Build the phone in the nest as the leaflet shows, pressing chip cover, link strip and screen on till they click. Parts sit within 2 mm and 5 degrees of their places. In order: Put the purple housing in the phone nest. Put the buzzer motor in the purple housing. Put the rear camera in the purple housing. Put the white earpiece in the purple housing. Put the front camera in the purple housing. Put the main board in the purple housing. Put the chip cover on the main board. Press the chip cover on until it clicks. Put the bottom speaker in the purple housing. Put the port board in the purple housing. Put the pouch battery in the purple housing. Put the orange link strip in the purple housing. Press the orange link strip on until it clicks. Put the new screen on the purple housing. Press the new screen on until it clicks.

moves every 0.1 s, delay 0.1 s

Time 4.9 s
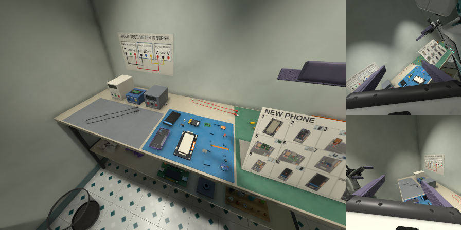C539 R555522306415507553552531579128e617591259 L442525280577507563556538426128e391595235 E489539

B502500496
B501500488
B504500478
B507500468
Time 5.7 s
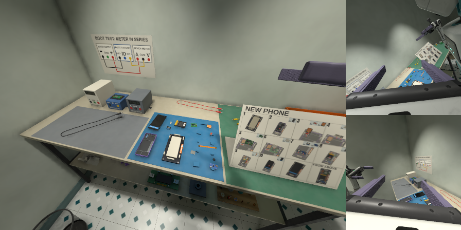C539 R555522306416507553552531579128e617591260 L443525281577507563556538427128e391595236 E489539

B515499431
B515499426
B516499423
B516499421
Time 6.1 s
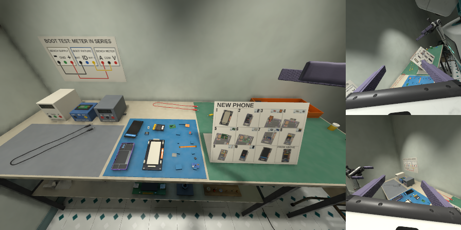C539 R555522306416507553552531579128e617591260 L443525281577507563556538427128e391595236 E489539

L500500501 B516499421
B516499422
B516499425
B515499428
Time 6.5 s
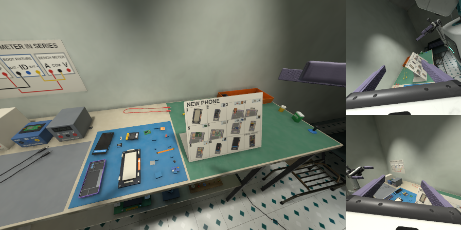C539 R555522306416507553552531579128e617591260 L443525281577507563556538426128e391595236 E489539

B514499432
B513499438
B511499446
B510500454
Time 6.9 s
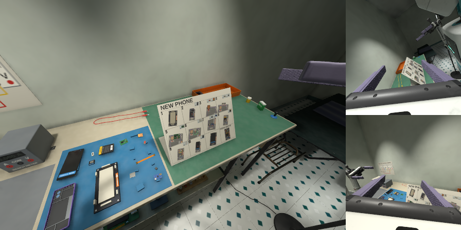C539 R555522306416507553552531579128e617591260 L443525281577507563556538426128e391595235 E489539

L499500499 B508500463
L499500499 B506500472
B504500482
L500500499 B502500491
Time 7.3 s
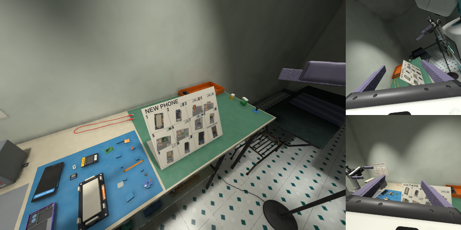C539 R555522306416507553552531579128e617591260 L442525281577507563556538427128e390595235 E489539

R499500500 L499500499
hold
hold
hold
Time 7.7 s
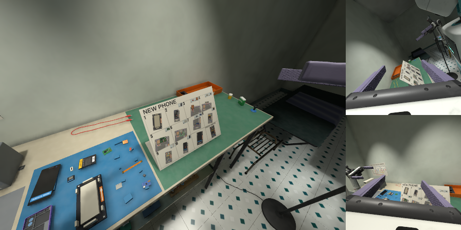C539 R555522306416507553552531579128e617591260 L442525280577507563556538427128e391595235 E489539

hold
E513504
E540512
E575523
E605532
E623537
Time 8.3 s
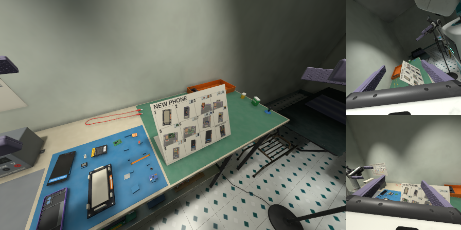C543 R568521295428507569567531567128e621590237 L453524291588507547541538417128e394594257 E500543

E624538
E608533
E578524
hold
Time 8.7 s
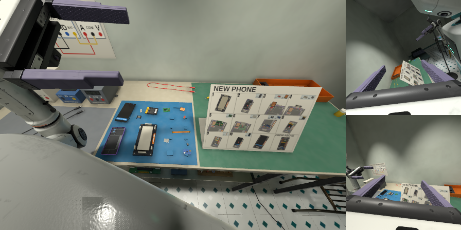C551 R591518255470507595591531526128e608587179 L489521309600507497495538408128e420591308 E529552

hold
hold
hold
hold
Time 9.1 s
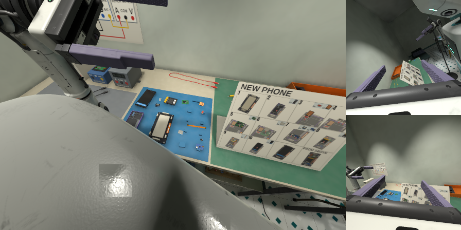C553 R593517246480507598594531516128e602587169 L497520310599507487485538409128e428591317 E535553

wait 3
L501501500500500501500
L504501500499500502500
L506502499498500503500
L509504499498500505500
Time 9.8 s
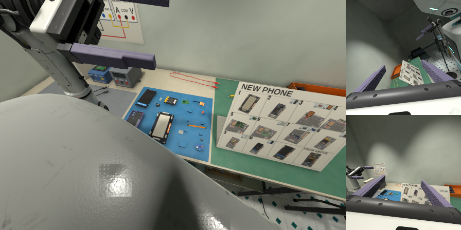C553 R593517246480507598594531516128e602587169 L498521310599509487485537408128e427589317 E535553

L511506499497500506500
L513508500496500508500e495489508
L515510500496499509500e494486509
L517513500496498511500e491483510
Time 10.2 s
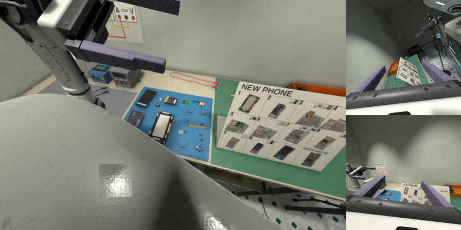C553 R593517246481507598594531516128e602587169 L503524310597519486481530407128e424584321 E535553

L517516500495498512500
L516519502494496513500
L516523504494494514500
L514527506494493515500
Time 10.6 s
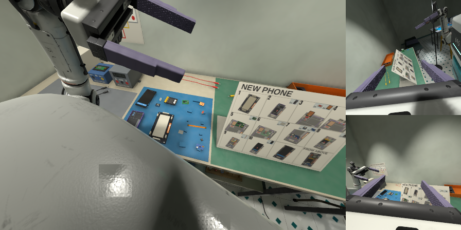C553 R593518246481507598594531516128e602587169 L512533310592539489481517403128e419575325 E535553

L512531509493492515500e482476504
L509535511493489516500e480474503
L504538514493487516500e483473502
L500540517493486516500e481473500
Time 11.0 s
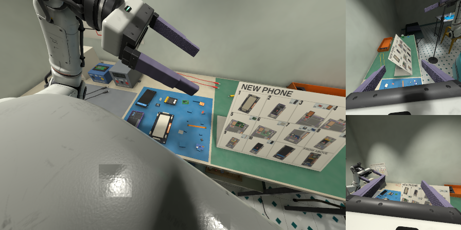C553 R593517246481507598594531516128e602587169 L516548315581559497494503400128e412564327 E535553

L495541520493484516500e480472498
L488542522493482515500e479471494
L482544523493481515500e478474492
L476544524494480514500e480476490
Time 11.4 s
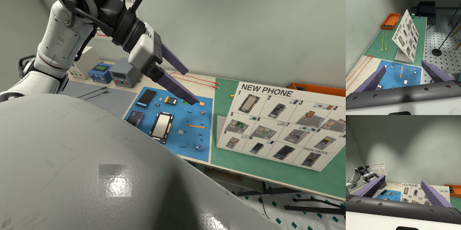C553 R593517246481507598594531516128e602587169 L512564323566575507517495402128e403552325 E535553

L471542524495479513500e480476488
L466540523495478512500e480477486
L462538522495478511500e481479485
L458536520495478510500e481482483
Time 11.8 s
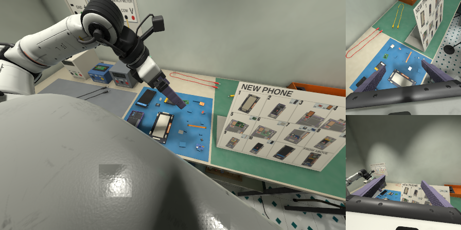C553 R593518246480507598594531516128e602587169 L499583334546587519549493413128e394542318 E535553

L456534517495478509500e482484481
L456531514496479508500e484485481
L456529510496479507500e485487482
Re501500499 L457526507496480506500e486491481
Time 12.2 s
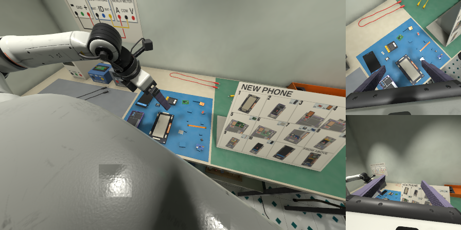C553 R593517246480507598594531516128e602587169 L480597341528593524575495434128e387535310 E535553

L460523504497482505500e488492482
L463520501498483504500e490494483
L466519498497485504500e490496484
L470515498497487503500e493497486
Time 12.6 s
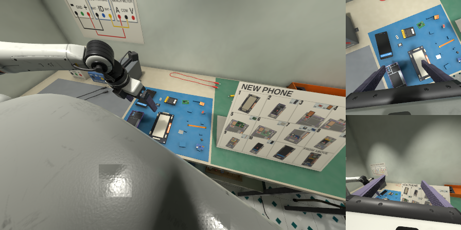C553 R593517246480507598594531516128e602587169 L463607342514596525590498457128e381532302 E535553

L474513497498489503500e494497488
L479511497499491502500e495498489
L484508497499493501500
L489506497499495501500
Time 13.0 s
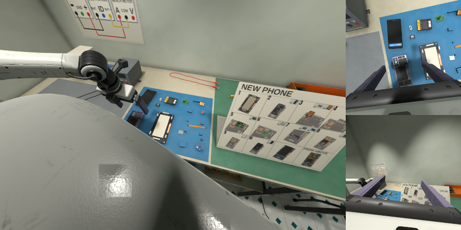C553 R593517246480507598594531516128e602587169 L451613341507597524596499474128e379531296 E535553

L494503498499497501500
hold
hold
L500501500
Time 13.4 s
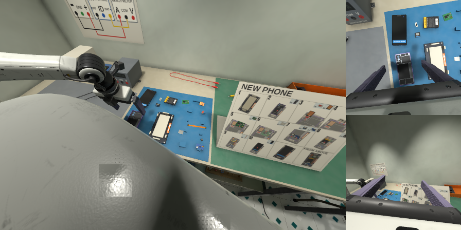C553 R593517246480507598594531516128e602587169 L450614340506597523597500476128e379531296 E535553

hold
L500501500500500500460
L500508497500500500460
L499517494500499500460
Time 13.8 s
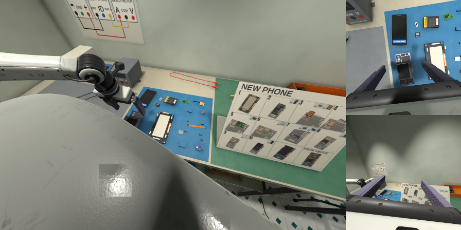C553 R593517246480507598594531516128e602587169 L450616340506597523597500476118e379531296 E535553

L498525492500499500463
L499529492
L499525494
L499518497
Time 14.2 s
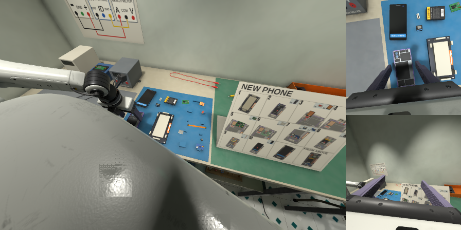C553 R593517246480507598594531516128e602587168 L449628336505597523597500477081e380531299 E535553

L500513499
L500510500
L500505500
hold
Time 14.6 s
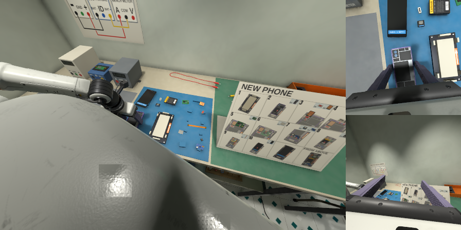C553 R593517246480507598594531516128e602587168 L449631336506597523597500477081e381532301 E535553

L500500500
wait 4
L500500500500500500495
hold
hold
hold
L500500500500500500495
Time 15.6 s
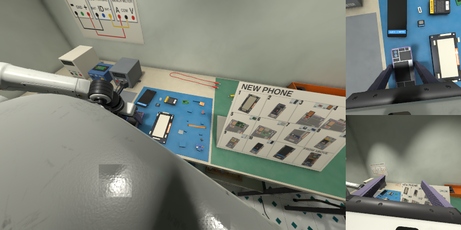C553 R593517246480507598594531516128e602587169 L449631336506597523597500477076e381532301 E535553

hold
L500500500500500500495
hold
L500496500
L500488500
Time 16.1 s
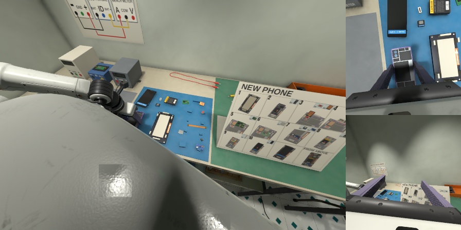C553 R593517246480507598594531516128e602587169 L449631336506597523597500477071e381532301 E535553

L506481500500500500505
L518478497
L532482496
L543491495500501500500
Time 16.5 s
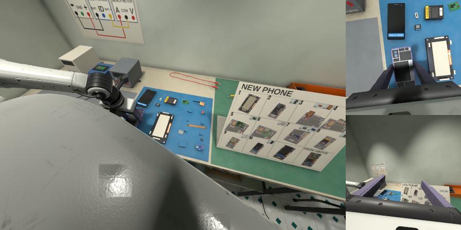C553 R593517246480507598594531516128e602587169 L454623336506597524597500477072e383534304 E535553

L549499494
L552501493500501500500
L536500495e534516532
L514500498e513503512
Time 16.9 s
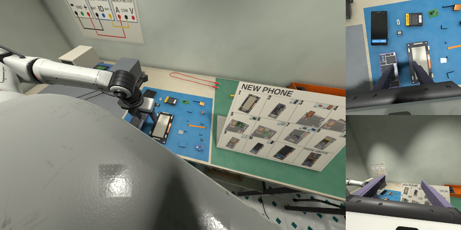C553 R593517246481507598594531516128e602587168 L475622333506597523597500475066e398545322 E535553

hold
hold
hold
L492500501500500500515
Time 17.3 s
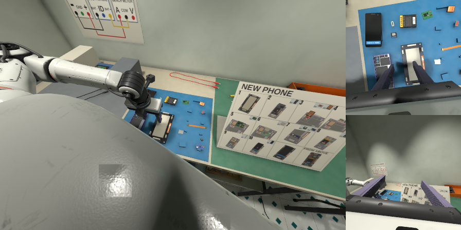C553 R593517246480507598594531516128e602587168 L477622333506597523597500476066e399545322 E535553

L483500502
L473501503
L465501504
L462502504500499500500
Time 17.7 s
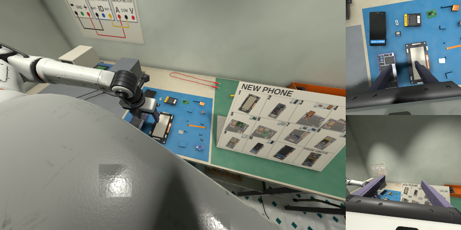C553 R593517246480507598594531516128e602587169 L468622334506597523597500476081e389539312 E535553

L466504504
L477507503
L487509502
L494506501
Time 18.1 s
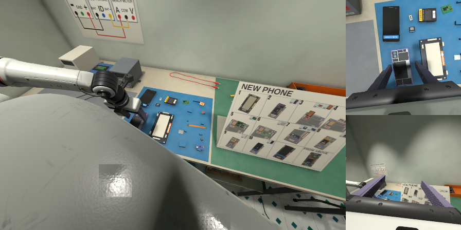C553 R593517246480507598594531516128e602587169 L455624335506597524597500476081e382534303 E535553

hold
hold
hold
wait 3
L501507500
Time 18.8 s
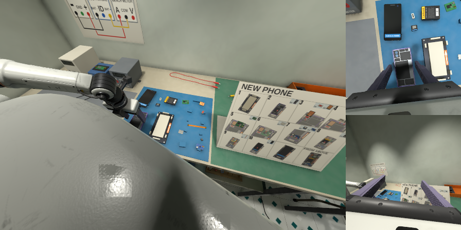C553 R593517246480507598594531516128e602587169 L454625336506597524597500477081e382534303 E535553

L501514501
L501514501
L499510500
L500506499
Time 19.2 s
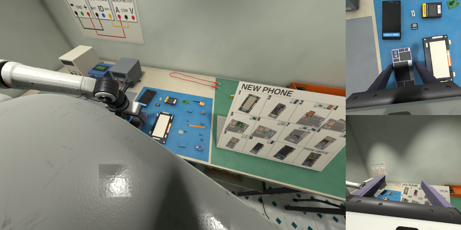C553 R593517246480507598594531516128e602587168 L454631336506597523597500477081e383535305 E535553

hold
L500500500
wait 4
L500500500500500500495
hold
hold
hold
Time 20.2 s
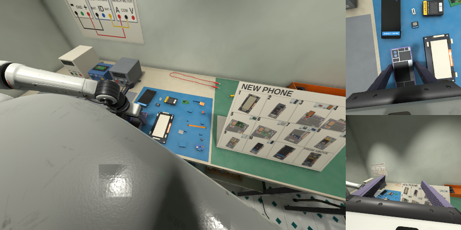C553 R593517246480507598594531516128e602587169 L455631336506597523597500477081e383536305 E535553

hold
L500500500500500500495
hold
L500500500500500500495
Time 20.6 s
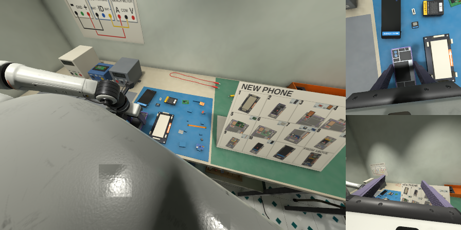C553 R593517246480507598594531516128e602587169 L455631336506597524597500477072e383535305 E535553

hold
hold
L500494500
L500485500500500500505
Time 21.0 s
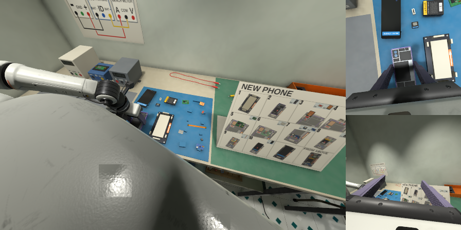C553 R593517246480507598594531516128e602587168 L455629336506597524597500477071e383535305 E535553

L510479499
L526479497499500500500
L542485495
L552494494500501501500
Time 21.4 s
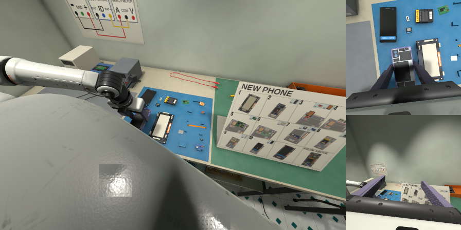C553 R593517246481507598594531516128e602587169 L465622334506597523597500476071e388539312 E535553

L554500494501501500500
L551502494e550521539
L538505494
L521511497
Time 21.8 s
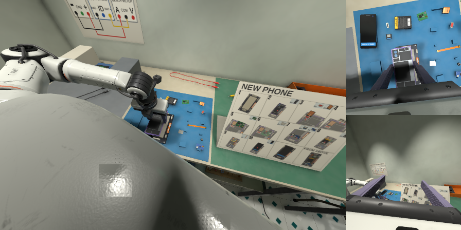C553 R593517246481507598594531516128e602586168 L487623332505597524597500476071e409549329 E535553

L507512498
L502506499
L500501500
L500500500500501500500
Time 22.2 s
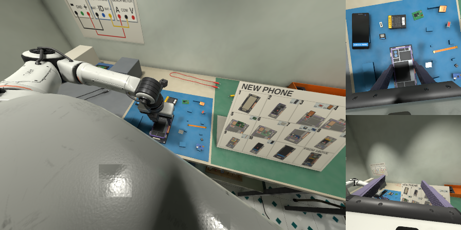C553 R593517246480507598594531516128e602586168 L488626331506597524597500476071e411551330 E535553

hold
hold
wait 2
L499503501
L499506501
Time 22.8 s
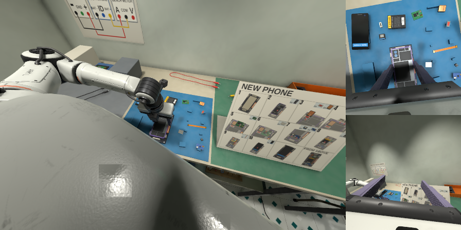C553 R593517246480507598594531516128e602587169 L488626331506597523597500475071e411551330 E535553

L499507500
L499506500
hold
hold
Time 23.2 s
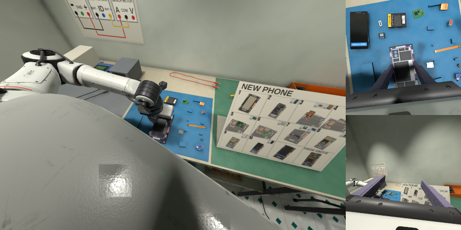C553 R593517246480507598594531516128e602587168 L487628332506597523597500475071e410552330 E535553

hold
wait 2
L500501500500499500510
L500501500500499500508
hold
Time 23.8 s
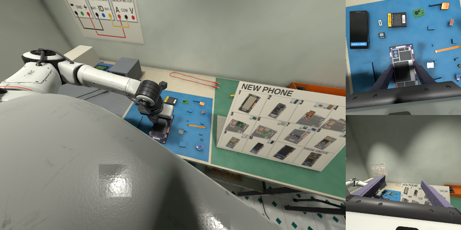C553 R593517246480507598594531516128e602587169 L487629332506597523597500476071e410552330 E535553

hold
hold
hold
L500494500
L500485500
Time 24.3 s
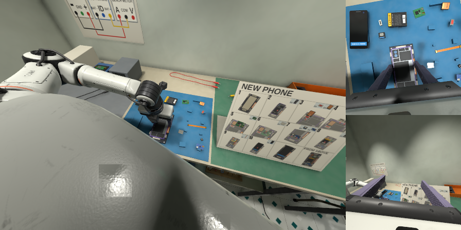C553 R593517246480507598594531516128e602587168 L487629331506597523597500476079e410551330 E535553

L508481503501507500500
L521484508502519500500
L532491512502529500500
L538497513502534499500
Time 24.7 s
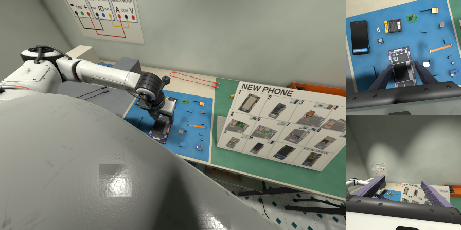C553 R593517246481507598594531516128e602587169 L493621334510597524591501458079e414550332 E535553

L540499513502536498500e516497508
L540500513502536497500
L540500513501536497500
L539500512501537497500
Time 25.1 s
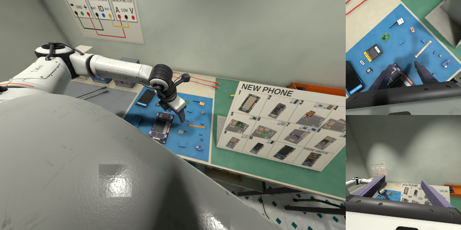C553 R593517246481507598594531516128e602587169 L511621339524596516556500417079e421550335 E535553

L540500512501537497500
L539501512501536497500
L538500511501536496500
L538500511500537496500
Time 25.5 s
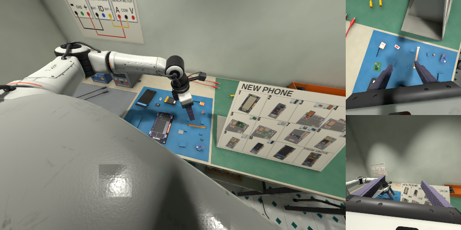C553 R593517246481507598594531516128e602587168 L530622345533594499497500400079e433551339 E535553

L536501511500535497500
L533501510500532497500
L526504508500526498500
L516508505501517499500
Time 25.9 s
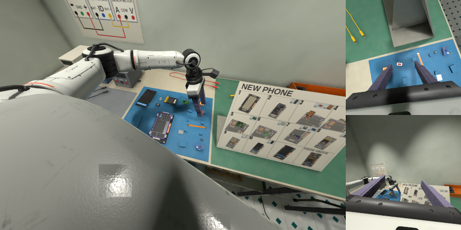C553 R593517246481507598594531516128e602587168 L543622349533593482455499411079e451554340 E535553

L507509503501508499500
hold
hold
L500500500
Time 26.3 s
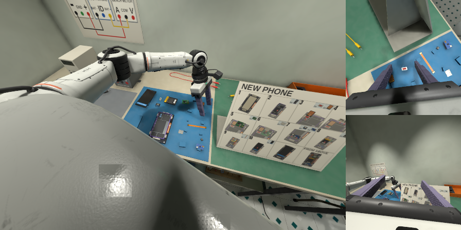C553 R593517246481507598594531516128e602587168 L546625350531593479445500417079e455555339 E535553

L500500500500500500500
hold
hold
hold
L500504500500500500460
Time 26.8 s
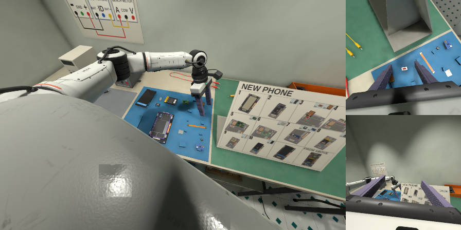C553 R593517246480507598594531516128e602587169 L546625350531593479445500417079e455555339 E535553

L499508500500500500460
L499509500500500500460
L499509501
L499510500500500500464
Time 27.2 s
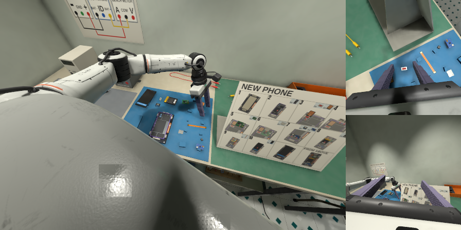C553 R593517246480507598594531516128e602587169 L546629350531593479445500417039e455557339 E535553

L499509500
L500505500
hold
hold
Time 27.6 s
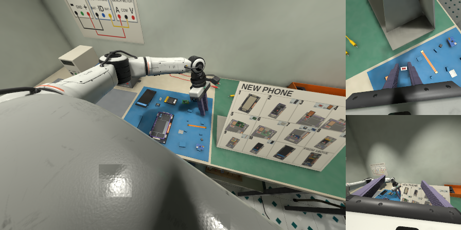C553 R593517246480507598594531516128e602587169 L546631350531593479445500417031e455558339 E535553

hold
hold
L500500500500500500497
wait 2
L500500500500500500497
hold
